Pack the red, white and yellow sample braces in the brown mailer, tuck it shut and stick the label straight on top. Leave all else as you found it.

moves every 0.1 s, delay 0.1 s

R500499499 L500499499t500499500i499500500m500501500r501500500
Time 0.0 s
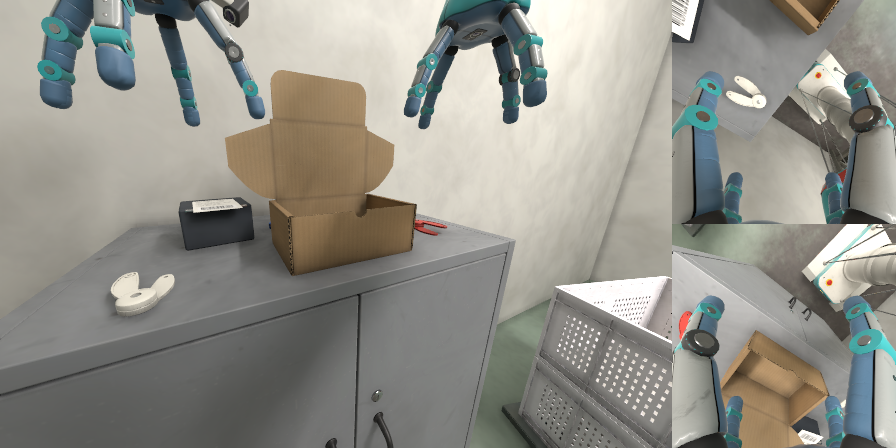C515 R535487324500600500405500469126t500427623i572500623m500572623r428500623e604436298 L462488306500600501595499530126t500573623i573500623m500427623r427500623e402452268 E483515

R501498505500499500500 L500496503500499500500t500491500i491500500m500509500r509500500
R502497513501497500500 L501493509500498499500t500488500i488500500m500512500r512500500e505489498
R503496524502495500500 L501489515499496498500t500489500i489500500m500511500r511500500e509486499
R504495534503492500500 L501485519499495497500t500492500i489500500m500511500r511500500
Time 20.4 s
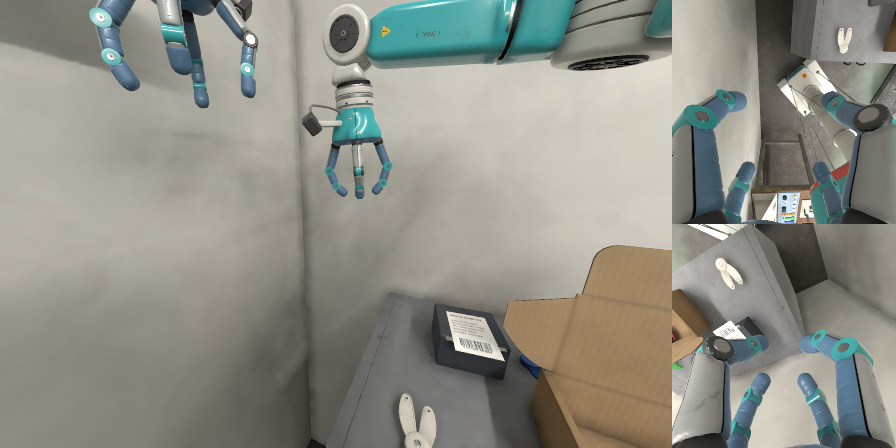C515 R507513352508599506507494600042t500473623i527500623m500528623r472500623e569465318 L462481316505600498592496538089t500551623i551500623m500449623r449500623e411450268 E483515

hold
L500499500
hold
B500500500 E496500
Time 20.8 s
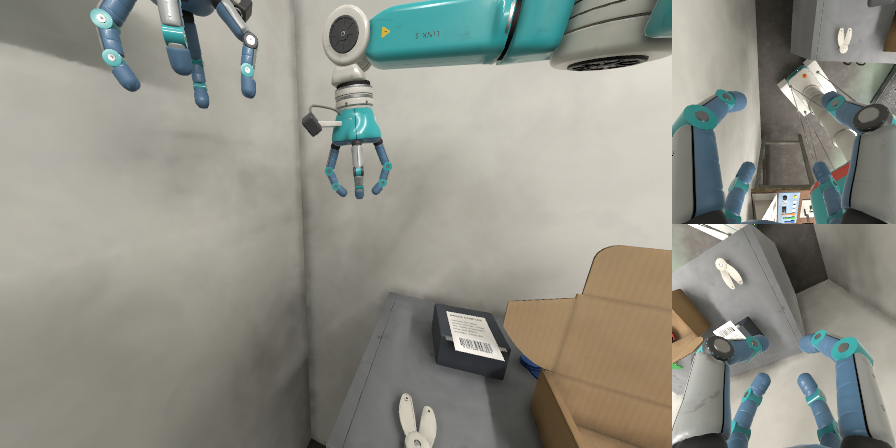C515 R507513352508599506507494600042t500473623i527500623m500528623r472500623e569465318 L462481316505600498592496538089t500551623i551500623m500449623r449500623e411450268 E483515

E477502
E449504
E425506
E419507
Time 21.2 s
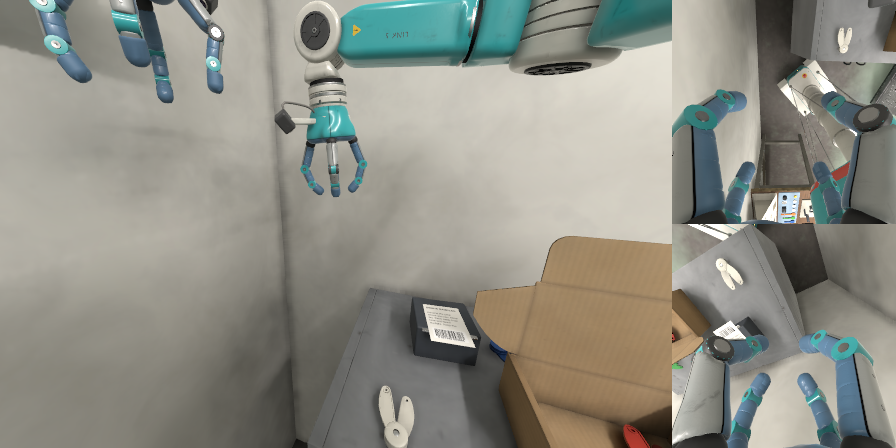C516 R492513352507599507494494600042t500473623i527500623m500528623r472500623e557465326 L451481311505600499587496550089t500551623i551500623m500449623r449500623e407450257 E475516

E435506
hold
hold
hold
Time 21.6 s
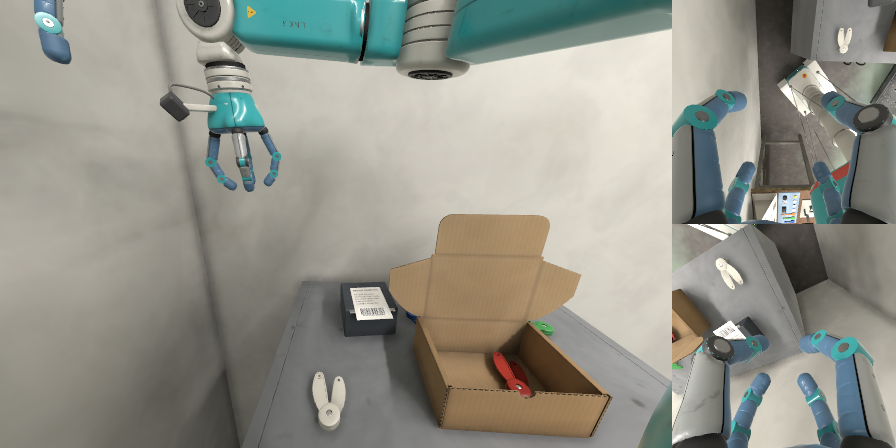C517 R460512346505599508469494595042t500473623i527500623m500528623r472500623e530465338 L431481296505600500571496570089t500551623i551500623m500449623r449500623e402449232 E460517

hold
hold
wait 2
R510503502501502500500t500491500i509500500m500508500r492500500
R520508506503503499500t500483500i517500500m500517500r483500500
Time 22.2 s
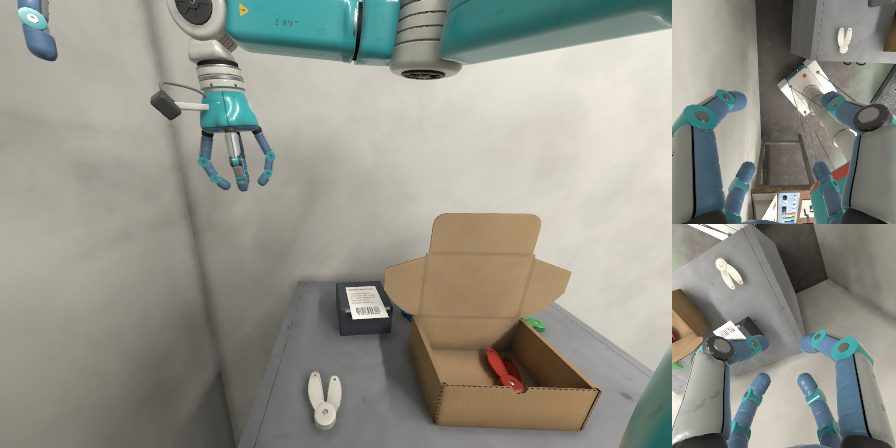C517 R459512345505599508468494594042t500473623i527500623m500528623r472500623e529465339 L431481295505600500570496571089t500551623i551500623m500449623r449500623e402449231 E460517

R532514510508506497500t500478500i523500500m500522500r477500500
R540517512514508495500t500484500
R545518515521510492500r490500499
R549518518528513490500
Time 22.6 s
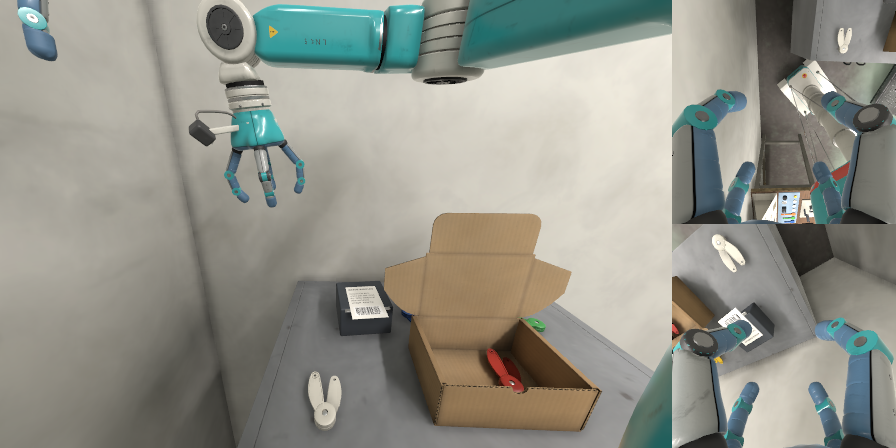C517 R471519350510597520475483595082t500451623i547500623m500547624r452500624e539466342 L431481295505600500570496571089t500551623i551500623m500449623r449500623e402449231 E460517

R551517519531513491500
R553517520530513493500m500501500e517496502
R556517521526512496500e523496502
R557516521520511501500
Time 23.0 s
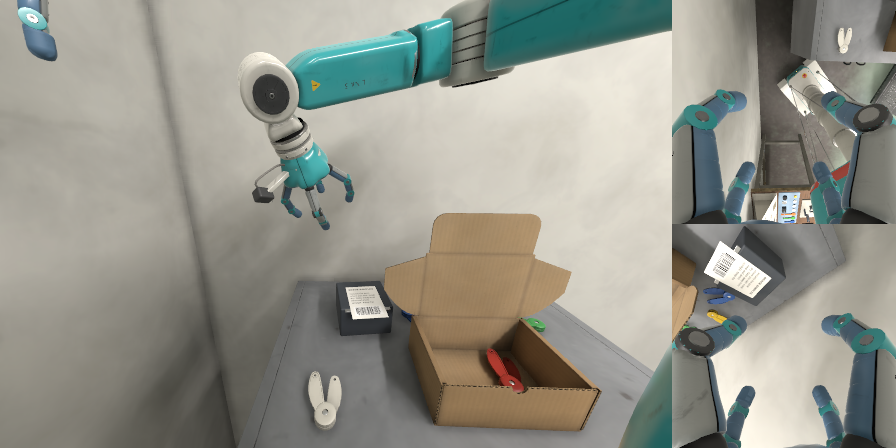C517 R494527360529578555489446583089t500449623i551500623m500551623r449500623e547465343 L431481295505600500570496571089t500551623i551500623m500449623r449500623e402449231 E460517

R558518519512511505500
R558519518505510509500 L502498499
R558521516498510512500
R558523514492510515500
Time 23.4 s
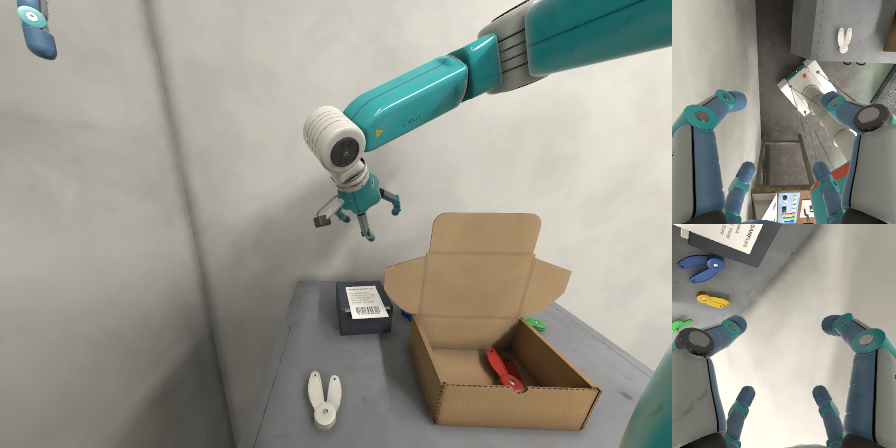C517 R519535369534568564506430571089t500449623i552500623m500551623r448500623e565467344 L431481295505600500570496571089t500551623i551500623m500449623r449500623e402449231 E460517

R557525511486510516500
R557527509482510517500
R555530506480510518500
R553533504478509517500
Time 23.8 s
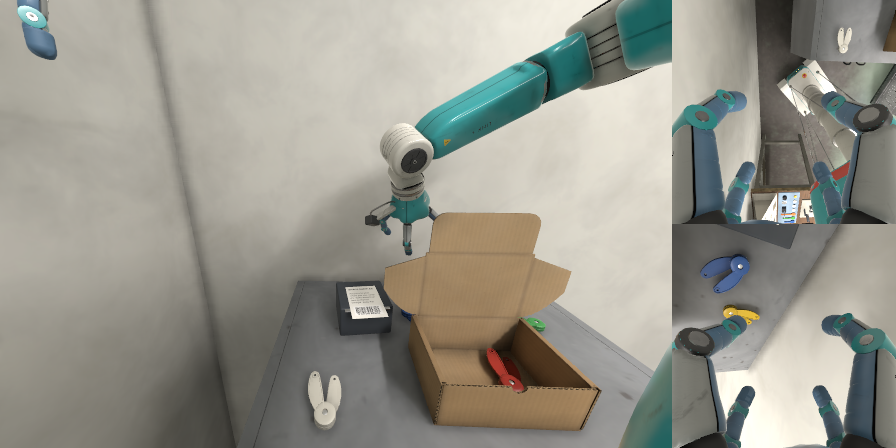C517 R543547375525586545532449580089t500449623i552500623m500551623r448500623e592466336 L431481295505600500570496571089t500551623i551500623m500449623r449500623e402449231 E460517

R551537502478509516500
R546540501480510514500
R536541501484510511500
R524539499489508508500
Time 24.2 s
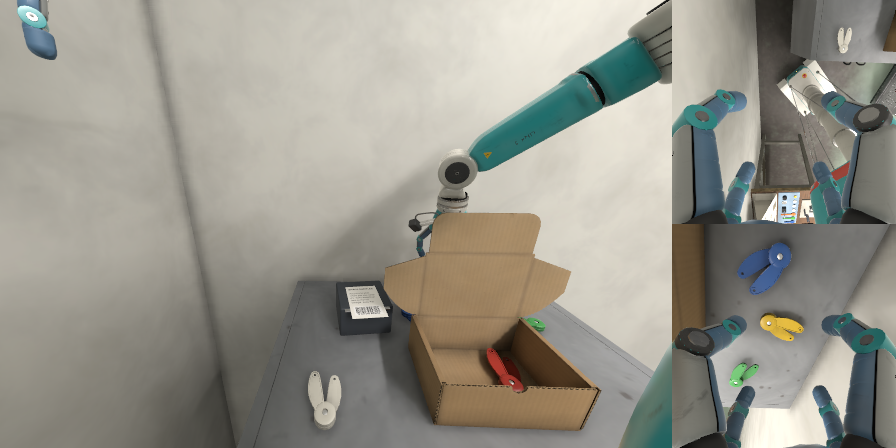C517 R565564376508599512552486584089t500449623i552500623m500551623r448500623e603467329 L431481295505600500570496571089t500551623i551500623m500449623r449500623e402449231 E460517

R513533498
R504523498499501501500
R500511499
R500503499
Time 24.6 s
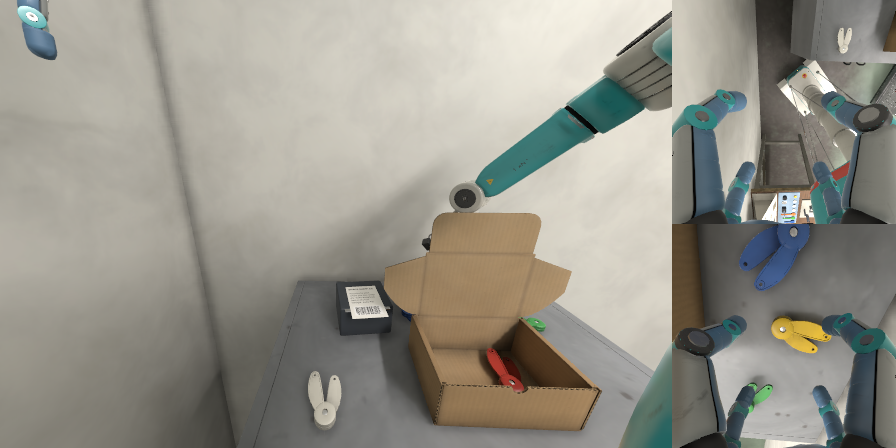C517 R571578375501600502559498581089t500449623i552500623m500551623r448500623e601474332 L431481295505600500570496571089t500551623i551500623m500449623r449500623e402449231 E460517

hold
hold
R501506500500499499500t500504500i495500500m500496500r505500500
R501515500501499499500t500505500
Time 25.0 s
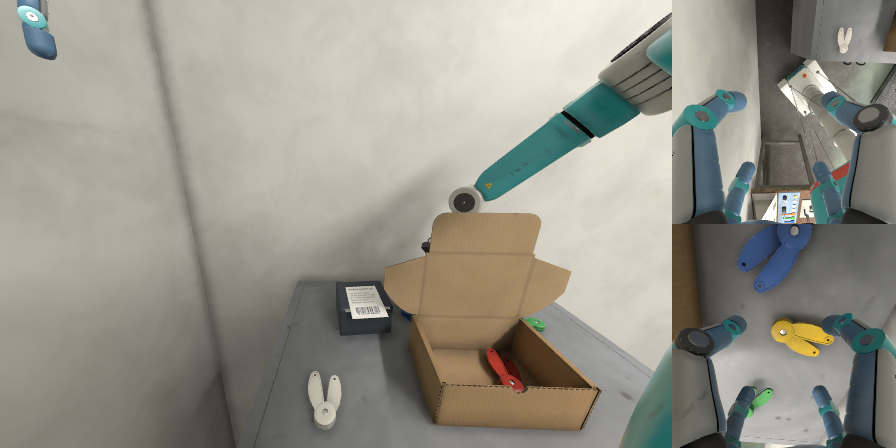C517 R571580375501600502559498581089t500449623i552500623m500551623r448500623e601475332 L431481295505600500570496571089t500551623i551500623m500449623r449500623e402449231 E460517

R502523500503498498500i495500500m500496500r505500500
R502527500504497498500i495500500m500496500r505500500
R502526499503497498500t500502500i495500500m500495500r505500500
R501522499502497498500t500502500i495500500m500495500r505500500
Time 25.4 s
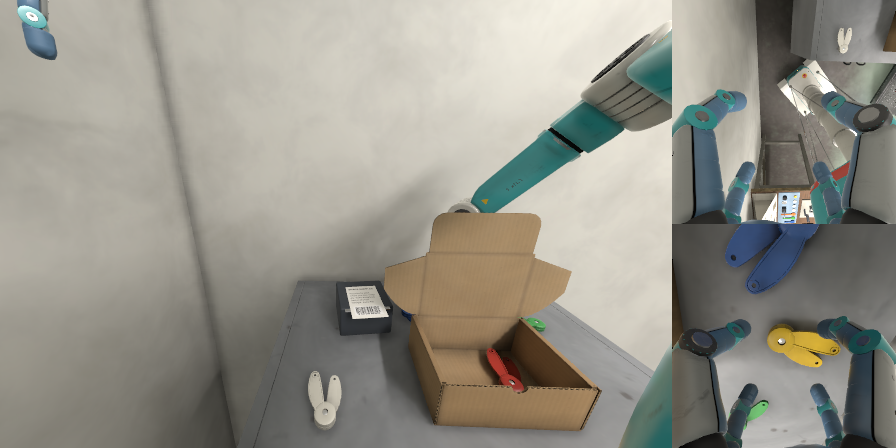C517 R572589375503600505556494582080t500453623i546500623m500547623r454500623e598480334 L431481295505600500570496571089t500551623i551500623m500449623r449500623e402449231 E460517

R500517499t500504500i495500500m500495500r505500500e490511505
R500512499501500500500t500505500i495500500m500495500r505500500
R501506500t500505500i495500500m500495500r505500500
Rt500505500i495500500m500495500r505500500
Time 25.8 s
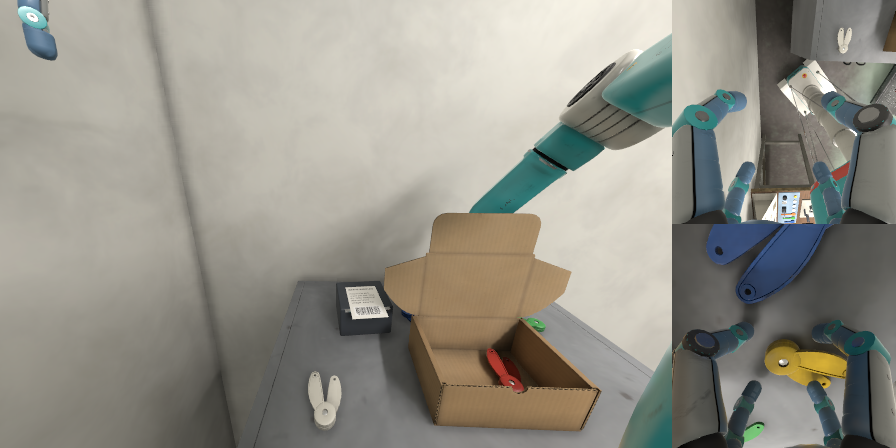C517 R572598375505600507554491583071t500457623i541500623m500541623r459500623e594486336 L431481295505600500570496571089t500551623i551500623m500449623r449500623e402449231 E460517

Rt500505500i495500500m500495500r505500500
Rt500505500i495500500m500494500r505500500
Rt500505500i495500500m500494500r505500500
Rt500505500i495500500m500494500r505500500
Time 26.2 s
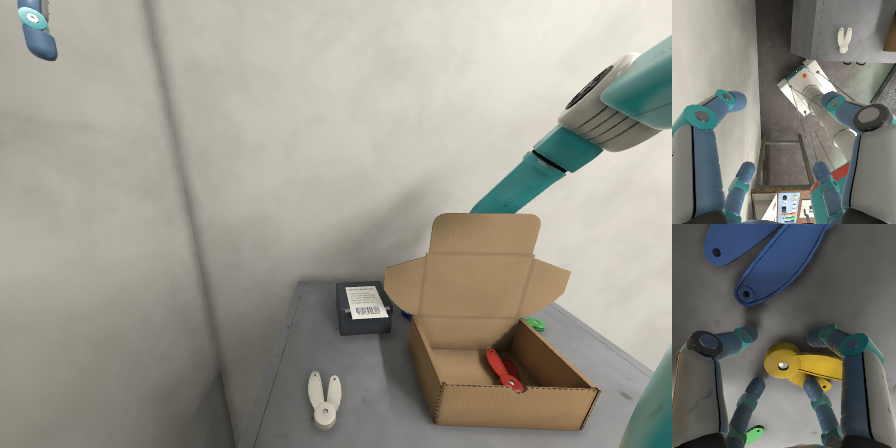C517 R572598375504600507554492583061t500461623i535500623m500536624r465500623e594486336 L431481295505600500570496571089t500551623i551500623m500449623r449500623e402449231 E460517

Rt500505500i495500500m500494500r505500500
Rt500505500i495500500m500494500r505500500
Rt500505500i495500500m500494500r505500500
Rt500505500i495500500m500494500r505500500
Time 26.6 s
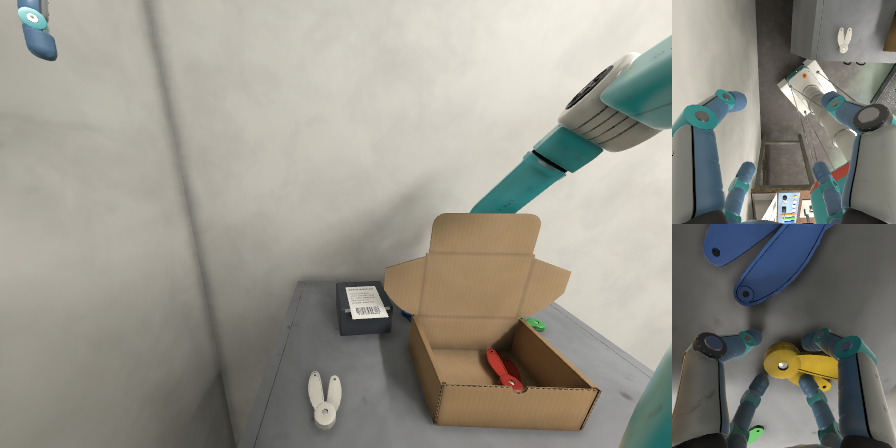C517 R572598375504600507555492583050t500466623i530500623m500529624r471500623e594486336 L431481295505600500570496571089t500551623i551500623m500449623r449500623e402449231 E460517

Rt500505500i495500500m500494500r505500500
Rt500505500i495500500m500494500r505500500
Rt500505500i495500500m500494500r505500500
Rt500505500i498500500m500494500r505500500
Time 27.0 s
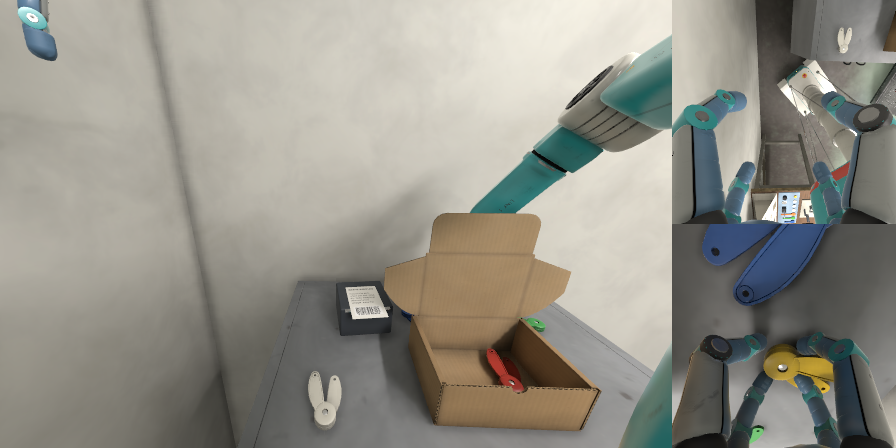C517 R572598375505600507555492583038t500471623i524500623m500522624r476500623e594486336 L431481295505600500570496571089t500551623i551500623m500449623r449500623e402449231 E460517

Rt500505500i500500499m500499500r499500500
Rt500505500r499500500
Rt500503499i493500498m500493497r506500498
Rt500506497i487500496m500486494r513500495
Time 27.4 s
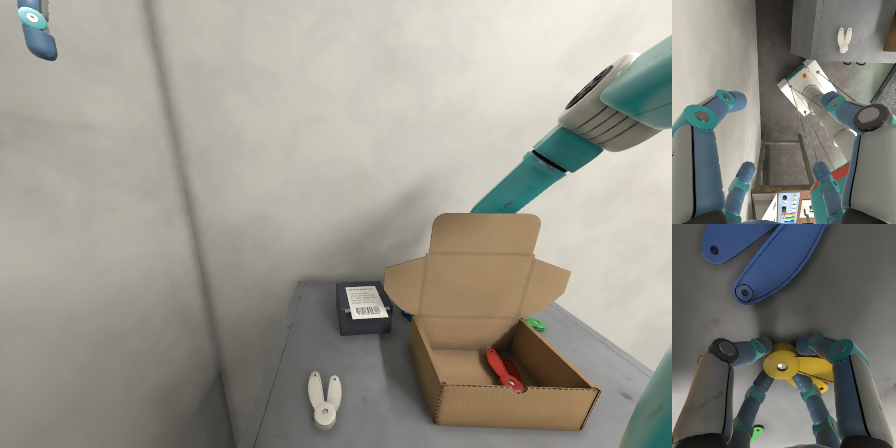C517 R572598376505600507555491583031t500476624i524500623m500521624r476500624e594486336 L431481295505600500570496571089t500551623i551500623m500449623r449500623e402449231 E460517

Rt500510495i482500493m500480491r517500493
Ri484500493
R500499499m500483493
hold
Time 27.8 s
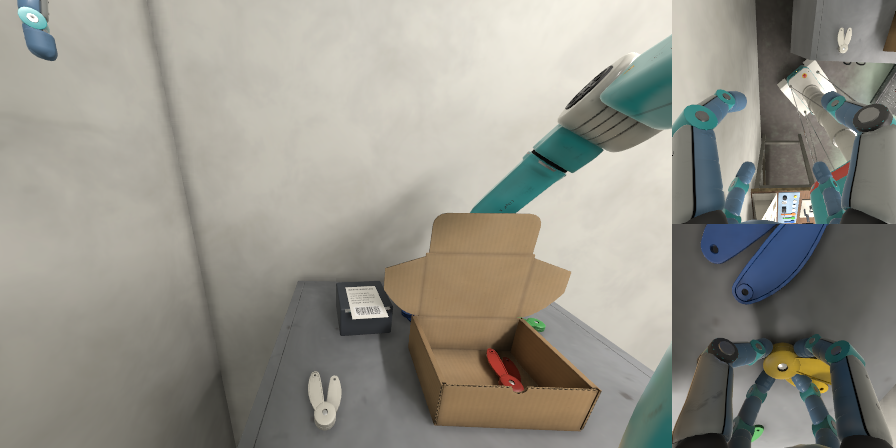C517 R572598375505600507555491583029t500477623i522500623m500519623r479500623e594486336 L431481295505600500570496571089t500551623i551500623m500449623r449500623e402449231 E460517

hold
R499490500500499500500
R497479500499497500500
R489469501498493500500
R478464501496489500500
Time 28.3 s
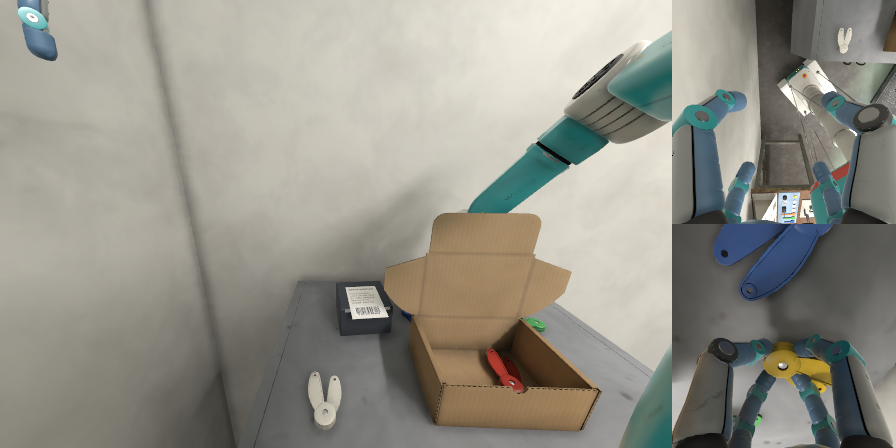C517 R571593375505600507551492585028t500477623i522500623m500519624r480500623e595483336 L431481295505600500570496571089t500551623i551500623m500449623r449500623e402449231 E460517

R468459501494486499500
R462455499493484499500
R459454495492483499500i485501494m501484492r513501494
R458454491491482499500
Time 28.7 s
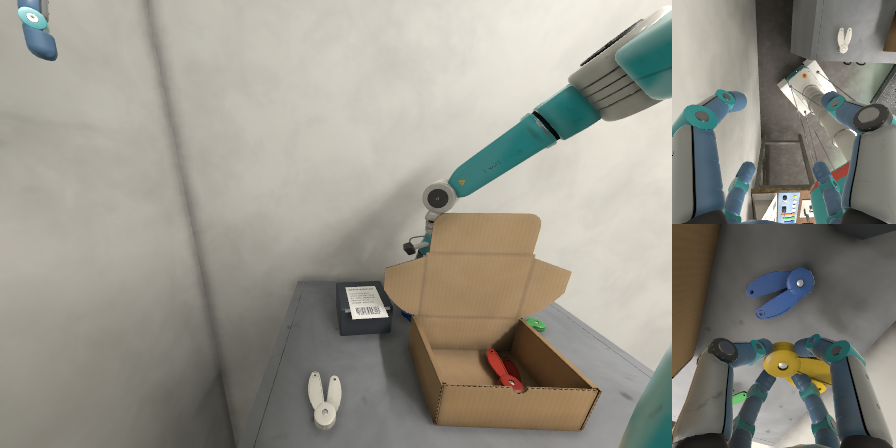C517 R556575375505600499531499595028t500477623i522500623m500519624r480500623e594476336 L431481295505600500570496571089t500551623i551500623m500449623r449500623e402449231 E460517

R458456486490482499500i485501494m501483492r513501494
R458458483490481499500i485501494m501484492r513501495
R459460477490480499500i485501494m501484492r513501495e480488507
R461462471489480500500i485501494m502484492r513501495e481489506
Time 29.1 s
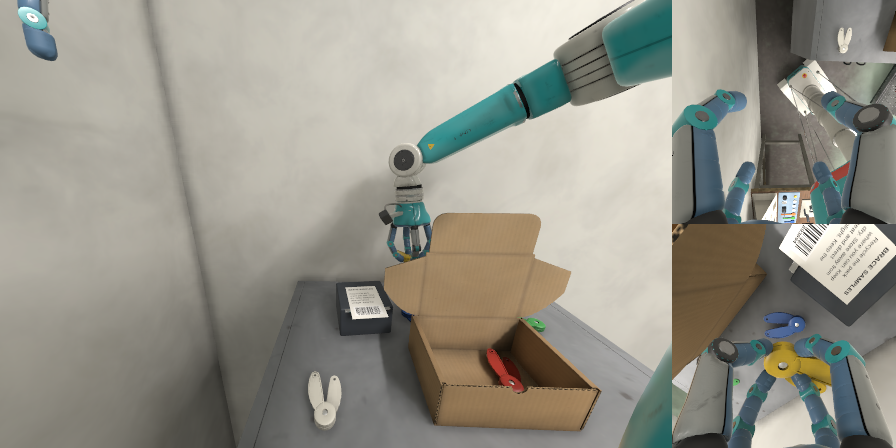C517 R538556368509599487503513599028t500477623i522500623m500519623r480500623e588471338 L431481295505600500570496571089t500551623i551500623m500449623r449500623e402449231 E460517

R464466463490481502500i485502493m502484492r513501494e485490504
R469471456491482503500i485502493m502484492r513501494e490491502
R479479449494485504500i485502493m502484492r513501494e499492499
R489488443498488505500i485502493m502484492r513502494e508493496
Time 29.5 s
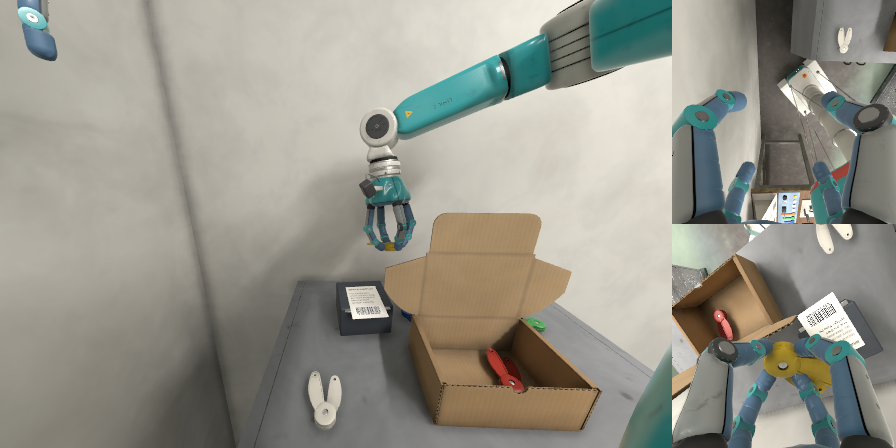C517 R523542351512597477475526593028t500477623i522500623m500519623r480500623e582466340 L431481295505600500570496571089t500551623i551500623m500449623r449500623e402449231 E460517

R506502444504496505500i485502493m502484492r513502494e521494491
R522514448509505506500i485502493m502484492r513502494e532496485
R537524460512509507500i485502493m502483491r513502494
R546530473513511508500i485502494m502483492r513502495
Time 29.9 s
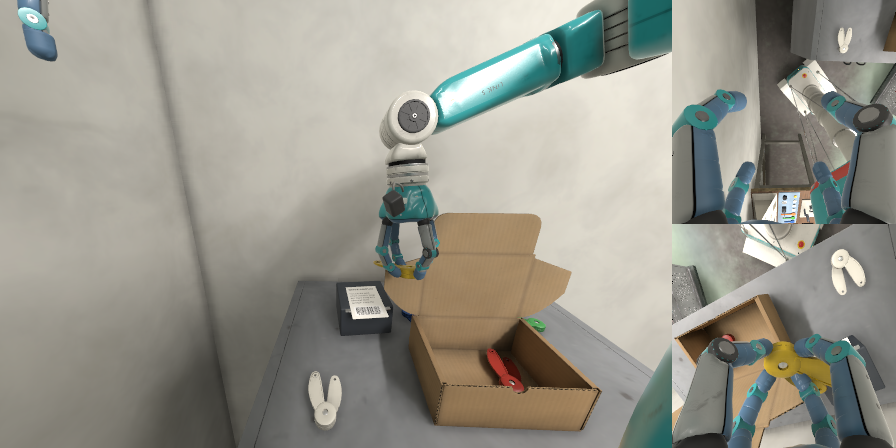C517 R528545329505599486471515595028t500477623i522500623m500519623r480500623e590463336 L431481295505600500570496571089t500551623i551500623m500449623r449500623e402449231 E460517

R548532487513511507500i485502494m502484492r513502495
R547532499512509506500i485502493m503484492r512502494
R538530506509506505500i485502493m503484492r513502494
R528528508507504503500i485502493m503484492r512502494
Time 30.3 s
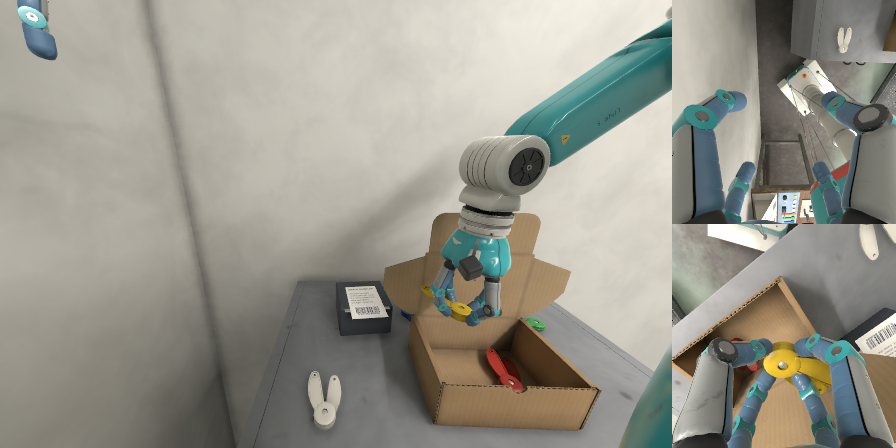C517 R548560326494600504485495599028t500477623i522500623m500519623r480500623e608463325 L431481295505600500570496571089t500551623i551500623m500449623r449500623e402449231 E460517

R515525506i485502494m503484492r512502495
R505521502501501501500i485502494m503484492r512502495
R500512500i485502494m503484492r512502495
Rt500508497i485502494m503484492r512502495
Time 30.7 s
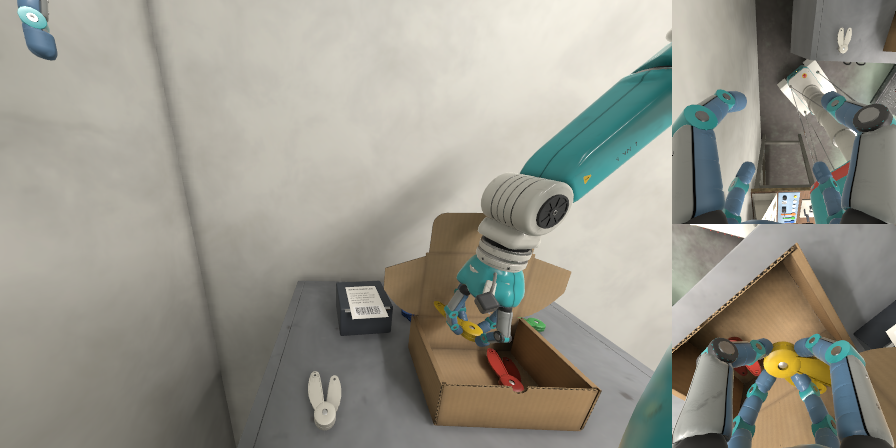C517 R553571328491599509488490599028t500477623i522500623m500519623r480500623e610466324 L431481295505600500570496571089t500551623i551500623m500449623r449500623e402449231 E460517

Ri485502494m503484492r512502495
Ri485502494m503484492r512502495
Ri485502494m503484492r512502495
Ri485502494m503484492r512502495
Ri485502493m503484492r512502495
R500498500i485502493m503484492r511502495
Ri485502493m503484492r511502495
Ri485502494m504484492r511502495
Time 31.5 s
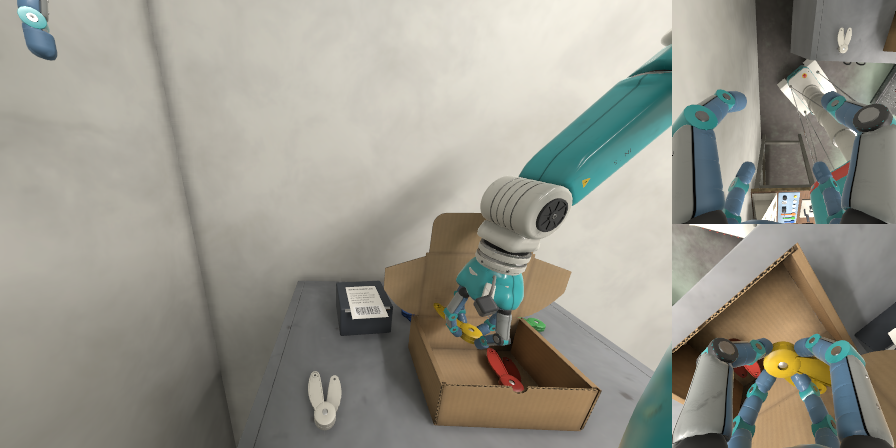C517 R553571328491599509488490599028t500477623i522500623m500518623r480500623e609466324 L431481295505600500570496571089t500551623i551500623m500449623r449500623e402449231 E460517

R501499500i485502494m504484492r511502495
Ri485502494m504484492r511502495
R501503500i485502493m504484492r511502495
R501511500i485502493m504484492r511502495
R501521499i485502493m504484492r511502495
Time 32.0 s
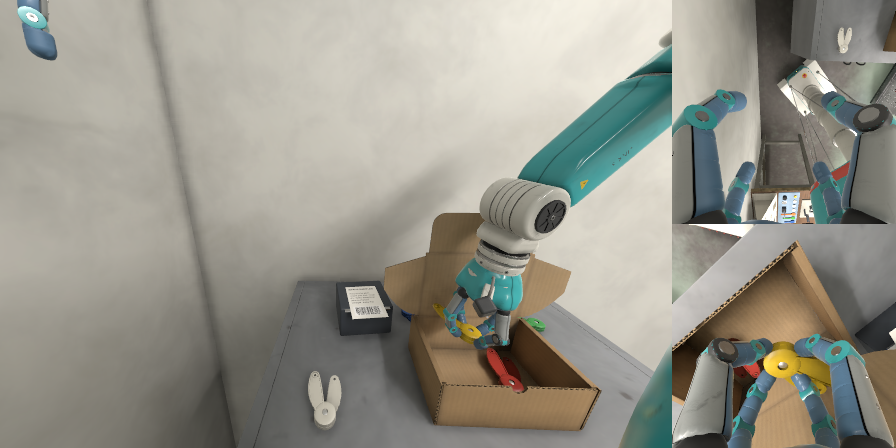C517 R553572328491599509488490599028t500477623i522500623m500518623r480500623e609467325 L431481295505600500570496571089t500551623i551500623m500449623r449500623e402449231 E460517

R500529499i485502493m504484491r511502495
R501533500i485502494m504484492r511502496e484522515
R501534500500499500500i485502494m504484492r511502496e484526513
R500530500i485502493m504484492r511502495
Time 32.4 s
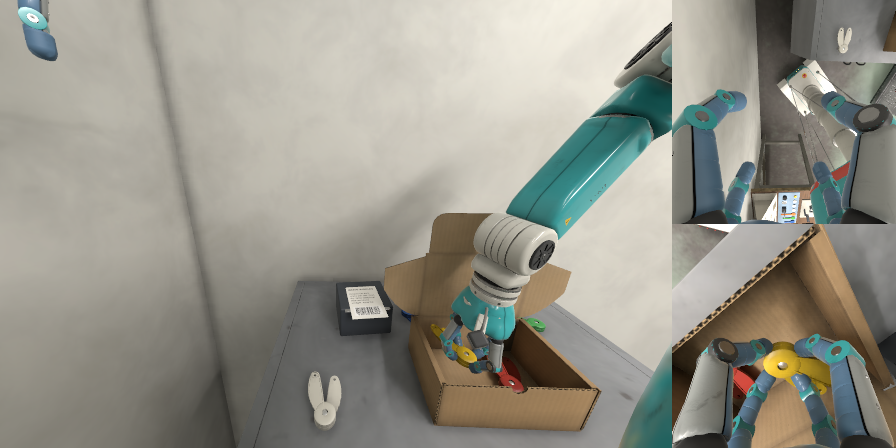C517 R553586328491599509488490599028t500477623i522500623m500518623r480500623e604475330 L431481295505600500570496571089t500551623i551500623m500449623r449500623e402450231 E460517

R501524499i485502493m504484492r511502495
R501516500i485502493m504484492r511502495
R500511499i485502493m504484492r511502495
R500507499i485502493m504484492r511502495
